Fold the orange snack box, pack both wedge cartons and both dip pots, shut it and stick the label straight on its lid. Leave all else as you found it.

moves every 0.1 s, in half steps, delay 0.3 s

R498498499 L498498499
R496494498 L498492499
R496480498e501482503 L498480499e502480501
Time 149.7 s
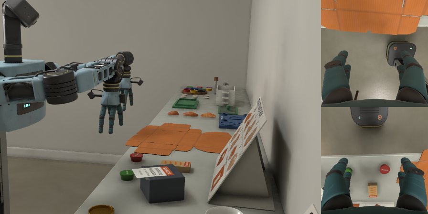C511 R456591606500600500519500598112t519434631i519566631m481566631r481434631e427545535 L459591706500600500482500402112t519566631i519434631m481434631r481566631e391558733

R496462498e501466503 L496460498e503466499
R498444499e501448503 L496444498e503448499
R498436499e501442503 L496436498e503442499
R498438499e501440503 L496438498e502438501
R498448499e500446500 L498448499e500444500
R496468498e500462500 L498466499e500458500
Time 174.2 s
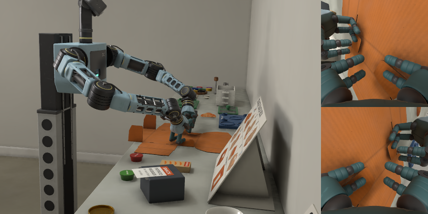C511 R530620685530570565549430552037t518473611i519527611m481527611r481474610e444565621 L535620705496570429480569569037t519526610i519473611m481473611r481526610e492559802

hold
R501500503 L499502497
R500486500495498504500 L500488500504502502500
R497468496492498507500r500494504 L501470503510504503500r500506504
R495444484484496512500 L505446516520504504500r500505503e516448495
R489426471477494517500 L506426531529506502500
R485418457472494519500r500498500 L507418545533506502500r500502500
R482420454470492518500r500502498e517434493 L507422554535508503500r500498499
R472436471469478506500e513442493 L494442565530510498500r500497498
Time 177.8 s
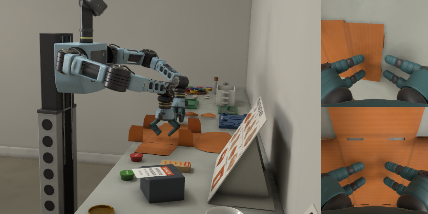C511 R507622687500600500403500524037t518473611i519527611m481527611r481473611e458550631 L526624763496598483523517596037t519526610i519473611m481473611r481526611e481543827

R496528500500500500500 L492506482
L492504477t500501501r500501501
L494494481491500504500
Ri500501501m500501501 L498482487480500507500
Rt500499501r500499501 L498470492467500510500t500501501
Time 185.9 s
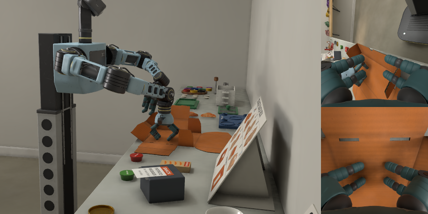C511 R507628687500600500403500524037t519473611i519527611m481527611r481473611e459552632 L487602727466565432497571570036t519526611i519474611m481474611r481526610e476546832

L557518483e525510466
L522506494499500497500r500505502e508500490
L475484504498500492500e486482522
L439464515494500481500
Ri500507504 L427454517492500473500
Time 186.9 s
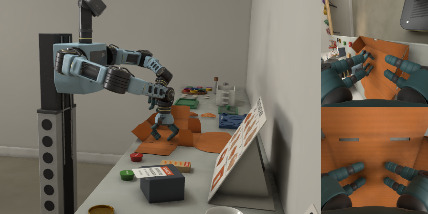C511 R507628687500600500403500524037t519473611i519527611m481527611r481473611e459552632 L493596726478567429510574567037t519527611i519474611m481474611r481528612e475544833

L633500465490500472500e542510448
L609500471493500476500
L570500481495498484500
L533500490
hold
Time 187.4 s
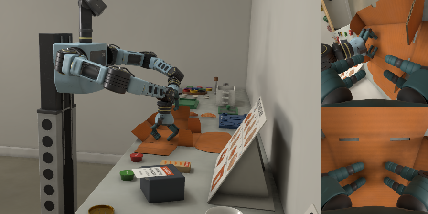C511 R507628687500600500403500524037t519473611i519527611m481527611r481473611e459551632 L516596720488565425524575562037t519527611i519474611m481474611r481527611e482546826

hold
hold
L541502488498500492500
Rr500496502 L583504477496500482500
L618506467493500476500
L631510464495498472500e536522426
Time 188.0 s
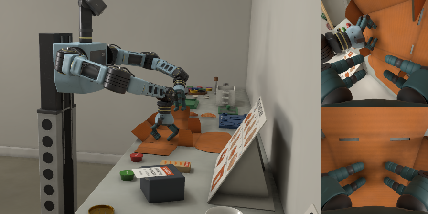C511 R507628687500600500403500524037t519473611i519527611m481527611r481473611e459551632 L523596719492565424527575561037t519527611i519474611m481474611r481527611e485547822

L631520464493498471500e533526418
L623536467496498470500e530530412
L593568476496498470500e514544428
L559592484497496471500e500556450
L521582495499496481500e494544478
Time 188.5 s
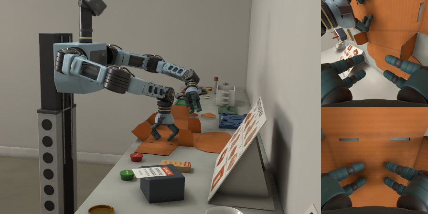C511 R507628687500600500403500524037t519473611i519527611m481527611r481473611e459551632 L547598713502562422540572558037t519527611i519474611m481474611r481527611e492552806

L496548500501496494500e495520497
Rt500495503 L481506506503498506500
L474478506504500514500
L463462509506500519500
L450456512506500522500
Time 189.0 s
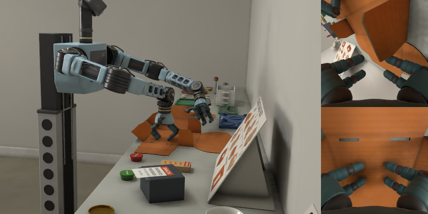C511 R507628687500600500403500524037t519473611i519527611m481527611r481473611e458551632 L555611711511560421548567557037t519527611i519474611m481474611r481527611e492559801

L438460514505500523500
L425468516507500529500
Ri500507503 L398486524511500547500e489472542
L374502531517500561500e487476541
L375516532514500553500e481488544
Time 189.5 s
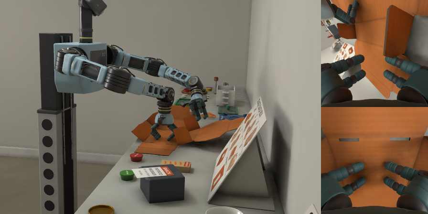C511 R507628687500600500403500524037t519473611i519527611m481527611r481473611e458551632 L547603713503564423539570560037t519527611i519474611m481474611r481527611e491553808

L394520527e480496541
L424522518503502515500
L446520511
L464516508
L475512504
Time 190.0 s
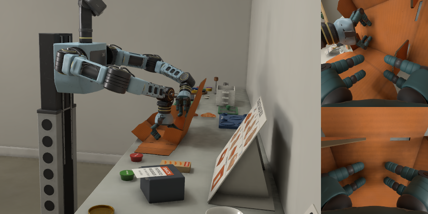C511 R507628687500600500403500524037t519473611i519527611m481527611r481473611e458551632 L525604718484568428517574565036t519526610i519474611m481474611r481525610e487549817

L485510503499500502500r500504502
Rm500506502
Lr500505502
Rt500495502
Lr500506503
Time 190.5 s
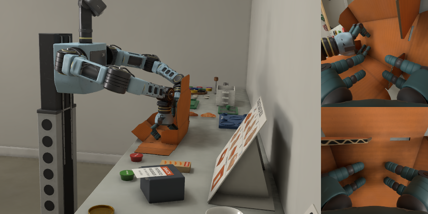C511 R507628687500600500403500524037t519473611i519527611m481527611r481473611e459552632 L518606720483567428516574565037t519526611i519474611m481474611r481524610e485550820

hold
R496506498 Lr500506503
R496482498 Lr500506503
R496456500502502501500r500497501 Lr500507503
R496432500504508497500t500498501i500502501m500502501r500499500
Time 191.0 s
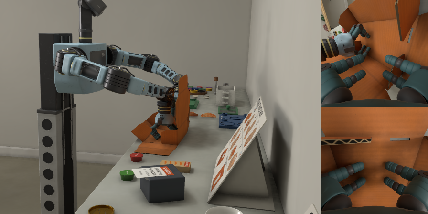C511 R507628687500600500403500524037t519473611i519527611m481527611r481473611e459552632 L518606720483567428516574565037t519526611i519474611m481474611r481525610e485550820

R494420499513524493500t500506497i500491496m500492496r500508496 Lr500508504
R490420497525546491500t500513493i500481489m500482490r500517491 L498504499r500509504
R487422495540564490500t500518489i500474483m500475484r500524485
R484424491546574491500t500497501i500504501m500504501r500496502e435488428
R478426490550578496500t500491504i500512505r500488505 Lr500509503
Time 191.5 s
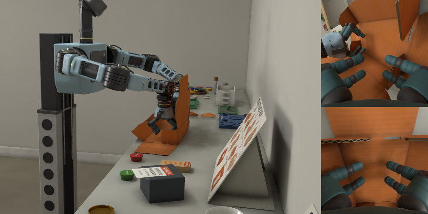C511 R506617687502600504405501531037t519474612i519526612m481526612r481475611e456547626 L518606720483567428516574565037t519526611i519474611m481474611r481525610e485550820

R473428487555578500500r500484508
R465432485556576506500 Lr500509503
R455438482559572509500
R448444483561570513500
R441452484564568517500
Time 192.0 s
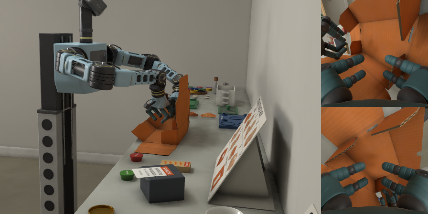C511 R502602686516593532433487573034t519474611i519524610m481524610r481476610e440546611 L518606720483567428516574565037t519526611i519474611m481474611r481526611e485549820

R434468491565564522500
R429488500568560526500 Lr500509504
R437514507557550524500
R457540508541532518500
R489552503523516512500
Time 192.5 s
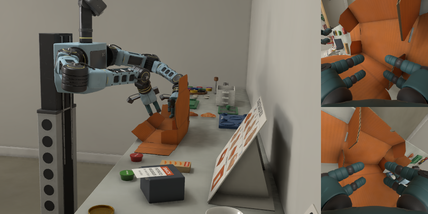C511 R491591684529576558476447581037t519474611i519526611m481526611r481474611e416546601 L518606720483568428516574566037t519526611i519474611m481474611r481526611e485549820

R523550496511506513500
R547538489507502517500e549520511
R561526485506500522500e563516514
R564520483506500526500
R566524484505500528500 Lr500508503
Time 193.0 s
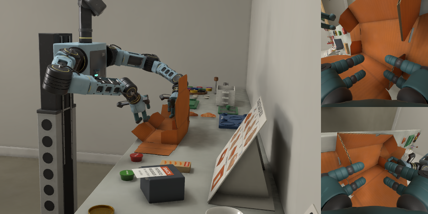C511 R486598684533565569498428569037t519474611i519526611m481526611r481474611e409548600 L518606720483568428516574566037t519526611i519474611m481474611r481527611e485549820

R562528486506500526500t500495502
R557532488505500521500t500495503
R544534490504500514500t500494503
R528538495
R513532498t500494502 L500494500
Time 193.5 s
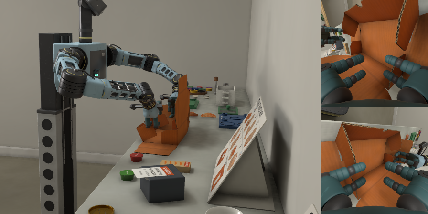C511 R500603681520567571513426566034t519476609i519526611m481526611r481474611e425553605 L518606720483568428516574566037t519526611i519474611m481474611r481527611e485549820

R503524499t500494503 L500474500
Rt500493504 L498442504
Rt500492504r500496502 L493404508500500500500r500503500
Rt500491504r500493503 L493392533r500498498
Rt500491504r500492504 L501408569503500499500r500497497e467462548
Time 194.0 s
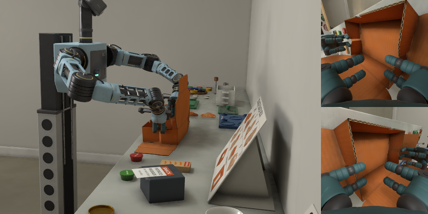C511 R505607680517567572516426565034t519476609i519526611m481526611r481477609e429555607 L518605720483568428516574566037t519526611i519474611m481474611r481529613e485549820

Rt500490504r500491505 L512438602504500500500r500497497e456472556
Rt500490504r500490505 L522462626e448480558
Rt500490504r500489505 L526492632504502500500r500499499e449488552
Rt500490504r500488505 L528522629
Rt500490504r500488505 L525556614504502500500
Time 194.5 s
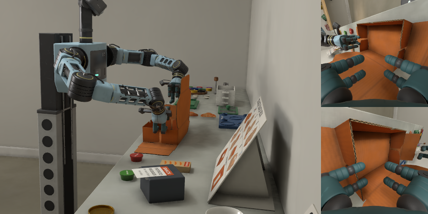C511 R505607680517568571516427566035t519475610i519526611m481526611r481478608e429555607 L518586731484569429516573567037t519526611i519474611m481474611r481527611e478541830

Rr500488505 L523584592
Rr500487505 L516584566504500500500
Rr500487505 L508564539
L504534518
Rr500486506
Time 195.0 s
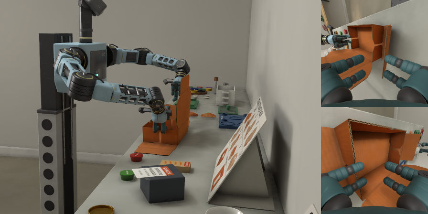C511 R505607680517568571516427567037t519474611i519526611m481526611r481476609e429555607 L523594755483570430516572568037t519526611i519474611m481474611r481526611e471543836

hold
hold
Rr500486505
Rr500486505
L500504500
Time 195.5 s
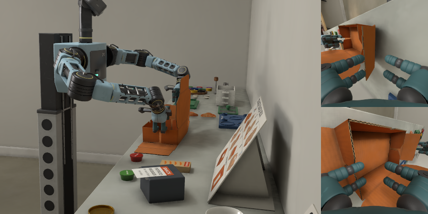C511 R505607680518569571516427567037t519473611i519526611m481526611r481475610e429554607 L524600759483571431516571569037t519526611i519474611m481474611r481526611e471544836

L502524501498500499500
Rr500485505 L503548504496502500500
L501564498495502502500
L499568490495500502500
L492562468495500502500
L486552447
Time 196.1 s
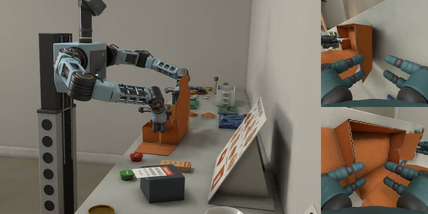C511 R505606680518569571516427567037t519473611i519526611m481526611r481474611e429554607 L524606760482569430517572567037t519526611i519474611m481474611r481526611e472546835

L481524426497500501500e520510479
L476494414e522498480
L477472405503498499500
L474464402509500496500
Rr500485505 L475468404522500494500
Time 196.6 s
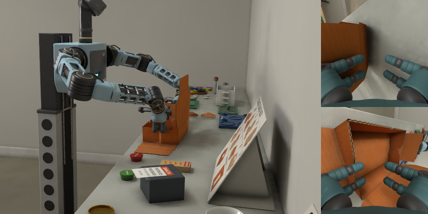C511 R505606680518569570516427567037t519473611i519526611m481526611r481474611e429554606 L522615749482567428516574565037t519526611i519474611m481474611r481526611e475550831

L476476410534500491500
L479484422545500488500
L484490434549500486500m500499500e554456429
L489504453551500487500e550452429
L494518469551500487500i500498501m500497502e545458426
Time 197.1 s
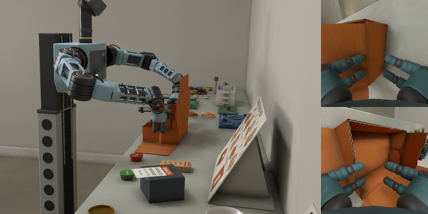C511 R505606680518569570516427567037t519473611i519526611m481526611r481474611e429554607 L517609731484578440519562576036t519526611i519475610m481475610r481526611e483546824

Rr500485505 L497532485551500487500
L498540495552500485500i500497501
R495520504 L500546500553500486500i500498501
L502548501551500487500i500498501m500498501
L500546500542498489500
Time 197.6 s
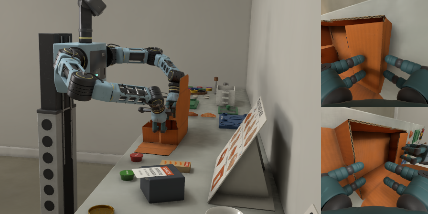C511 R505606680518569570516427567037t519473611i519526611m481526611r481474611e429554607 L516612725491594467523534591036t519526611i519474610m481474610r481526611e491539812

L500542500534498491500t500497498i500499500r500497498
Rt500492503 L500534500522500494500m500499500r500499500
L502526501t500498499i500504498m500504498r500496498
L501518503t500494498i500512495m500512494r500490496
L502512505t500490496i500518491m500519490r500483491
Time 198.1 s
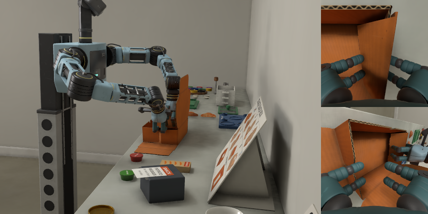C511 R505606680518569570516427567037t519473611i519526611m481526611r481474611e429554606 L516621726499600499524501597035t519525610i519473611m481473611r481525610e497538795

Rr500484506 L502508505t500490495i500516491m500517491r500484491
L502506505t500488494i500514491m500514492r500483490
L501502503t500491495m500510493
L503500504i500510493r500487493
L501500503i500510493m500510493r500489494
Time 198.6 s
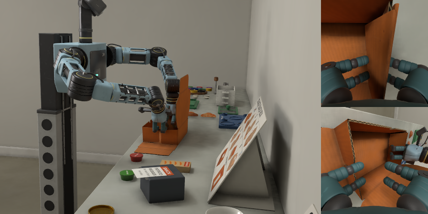C511 R505606680518569570516427567037t519473611i519526611m481526611r481473611e429554606 L516624728500600501524499597017t519517607i519484607m481484607r481517606e497539794

L501502503t500495496r500490495
L502508505r500491495
Rr500484505 L502516505t500496497
L502522505r500492496
L501526503
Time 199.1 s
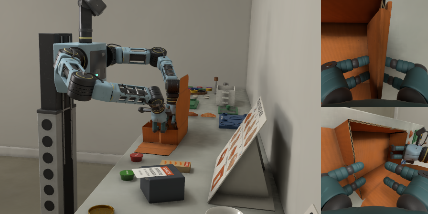C511 R505606680518569570516427567037t519473611i519526611m481526611r481473611e429554606 L517625729500600501524499597013t519514606i519485607m481485607r481513605e497539795

Rt500493502 L501528503t500497497m500507495r500495500
L499528502i500506497
L501528503502500501500t500497496i500504499m500503499e502508488
L501528503504500500500t500498497m500502500r500494498
L501532503507500499500
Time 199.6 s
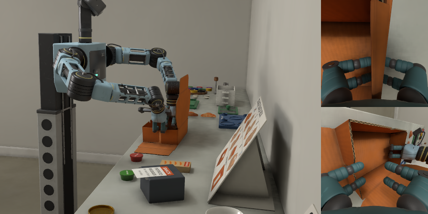C511 R505606680518569571516427567037t519473611i519526611m481526611r481473611e429554607 L517627729501600500524500597005t519512606i519491602m481491602r481511603e497541795

L499534502510502499500
L499534502512502500500
Rr500486504
hold
Rt500492503
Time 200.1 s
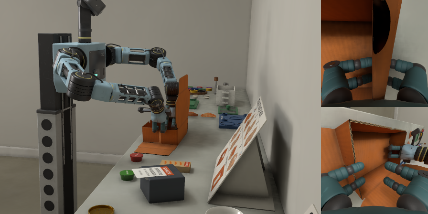C511 R505606680518569571515427567037t519474611i519526611m481526611r481473612e429555607 L517628729502600504523496597005t519512606i519491601m481491602r481511602e497540793

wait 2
R498498504 L499506497498502504500t500499498i500501500m500501500r500497499
R498472504r500487504 L499486497491502504500t500499500i500499500m500499500r500499500
R498436504r500487503e493478492 L500476496491502504500t500502500i500498500m500498500r500502500
R497410496503500499500t500496500r500490501e491464488 L497468496t500504500i500496500m500496500r500504500
R483422461489500503500t500502498r500502497e484452484 L494468499t500511502i500490503m500490503r500510504
R471458420474500506500t500503497r500505495e471458482 L492472498t500522512i500472518m500472518r500528519
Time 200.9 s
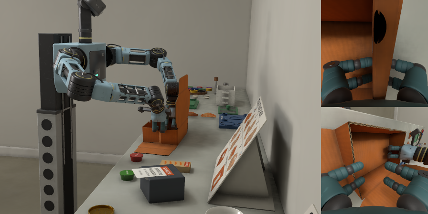C511 R505605680517568571516427566040t519471613i519526611m481526611r481469615e428554606 L517627729500600502524498597007t519513606i519490602m481490602r481512603e497540795

R466502390463500509500r500505496e466470484 L496482495503500499500t500525522i500470528m500470528r500526527
R468536380458500511500r500503497e468482487 L498490492t500519521i500477524m500477524r500519522
R468558380454500514500e475490491 L499496490i500488513
R469572385452500513500e485490494 L496498491503500499500t500504505i500495505m500495505r500505505
R468582391452500513500e490498497 L495498493r500504502
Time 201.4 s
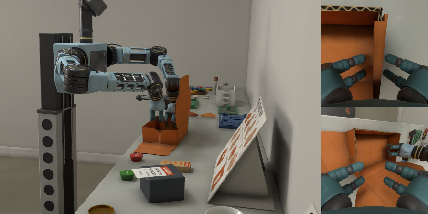C511 R501595667515577562518436575037t519473611i519526611m481526611r481472612e422546602 L517622728500600501524499597056t519537623i519465623m481464623r481536623e497537795

R471590400452500513500 L495498493503500499500
R476600419454500514500 L496500491503500499500
R482604438458500511500 L496500491503500499500
R488584464467500507500 L496500491503500499500
R494552481477500504500 L496500491504500497500
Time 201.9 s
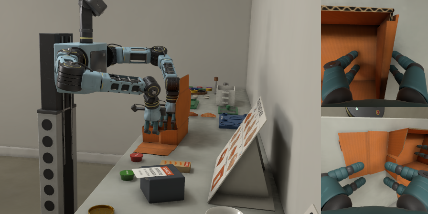C511 R496610644508593535523464591037t519473611i519526611m481526611r481473611e420546601 L516621726500600503524497597072t519544631i519456631m481456631r481543631e497537792

R497524494 L496500491504500497500
L496502491
L496504491503500499500
L495508493503500499500
L496516495
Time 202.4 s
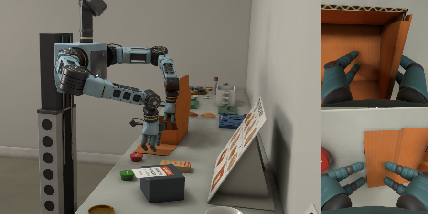C511 R494624637504598517524482595037t519473611i519526611m481526611r481473611e422548603 L516621724501600505524494597072t519544631i519456631m481456631r481543631e498537789

L498520499
L499522502i500499500
hold
Li500498500m500498500
Li500497500
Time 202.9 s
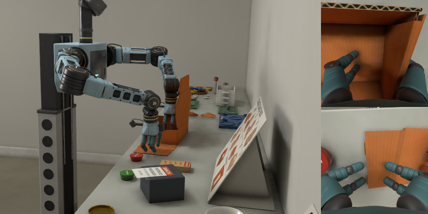C511 R494624637504598517524482596037t519473611i519526611m481526611r481473611e422548603 L515622722502600506524494597071t519544631i519457631m481457631r481544631e498538788

hold
Li500497501m500497501
Li500496501r500501501
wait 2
Lm500496501
Li500495501r500499500
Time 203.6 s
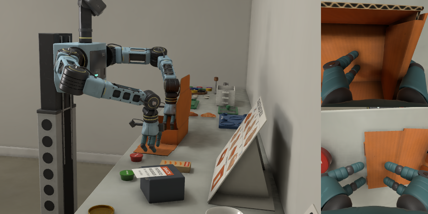C511 R494624637504598517524483596037t519473611i519526611m481526611r481473611e423548603 L515622722501600504524496597071t519544631i519457631m481457631r481545631e498538788

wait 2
R500520500492500502500 Li500495501m500495500
R497536501486502504500 Li500494501r500499499
R497536505486502504500
R501522510
R504510518 Li500494501r500499500
R505506523502500501500
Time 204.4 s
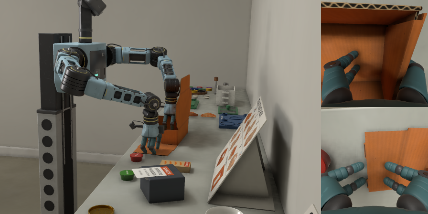C511 R494628637503599512525488596037t519474611i519526611m481526611r481474611e425550604 L515622722501600504524496597071t519544631i519457631m481457631r481544631e498538788

R506496519510500499500t500499501r500499501 Lm500495501r500500501
R503484511521500495500 Li500493501
R502472508533500490500t500499501r500499501 Lt500499499m500494500r500501500
R501460507541500488500
R504444514543500487500 Li500492500
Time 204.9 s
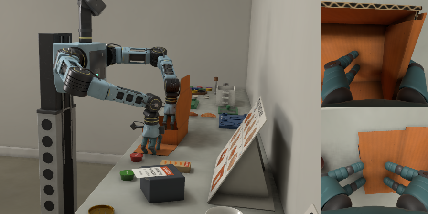C511 R494627640503599514525486596037t519473611i519526611m481526611r481473611e426550604 L515622722501600504524496597071t519544631i519457631m481457631r481544631e498538789

R506434522543500487500 Lm500493500
R509430537540500490500t500502498r500502498e477488492 Li500491500
R513436551537500491500e487490495 Lt500500501m500495500
R517448561532500492500r500503498e503492499 Li500490500
R518464567529500493500t500501499e508502502 Lt500501501r500499500
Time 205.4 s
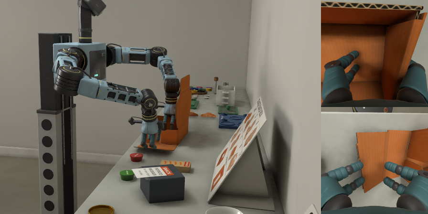C511 R495616642511591540523458588038t519472612i519526611m481526611r481472612e417548601 L515622722501600504524496597069t519543630i519458631m481456631r481545631e498538789

R517480557522500494500 Li500489500
R509490537515500497500r500499501 Lm500496500
R498490495t500498502r500498502 L497518501m500497500
R488490455503498499500r500497502 Li500490500
R479516425497498501500t500497502r500497502 Lt500499500m500498500
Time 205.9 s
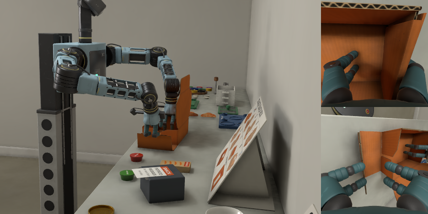C511 R498607652514583555521443580034t519476609i519526611m481526611r481476609e418547601 L516622722501600504524496597072t519545631i519456631m481454631r481544631e498538789

R475552416492500502500t500499501r500499501
R482584438492500502500 Lm500499500
R491596470492500502500
R504576514 Lm500500501
R512548545 Lm500500501
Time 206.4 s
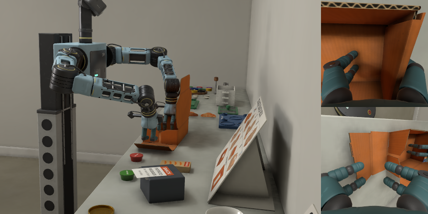C511 R494613640514583553521445581037t519473611i519526611m481526611r481473611e414548600 L516622722501600504524496597072t519544631i519456631m481454631r481544631e498538789

R518518567e534508509 Lm500501501
R519496574
R517464564 Li500489500
R515432552503500499500 Lm500502500
R514410553
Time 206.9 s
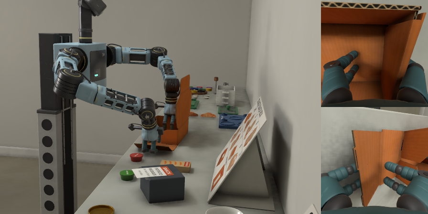C511 R496623648513585551522447582037t519473611i519526611m481526611r481473611e419551602 L516622722501600504524496597071t519544631i519457631m481454631r481544631e498538789

R519402565500500500500
R525410587495500502500t500501499
R530426603490500501500e567482523 Lm500503500
R531452615489500503500r500501499e584486534 Lt500500499i500488500m500503501
R528472611t500495505i500506505m500506505r500495504e582488538
